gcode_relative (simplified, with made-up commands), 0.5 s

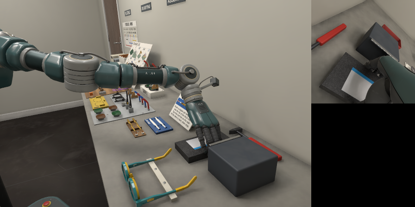R 343 -789 16, -1 1 -100, -51 -86 0, 86, tips 16 0 125, 21 102 125, 4 98 126, -13 99 122, -27 96 106. Base. Camera -206 -1035 382, 73 59 -35, 60 -79 -7

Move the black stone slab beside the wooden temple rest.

G91 G1 X-0.2 Y0.7 Z52.2 A0.0 B0.0 C0.0 S70.8
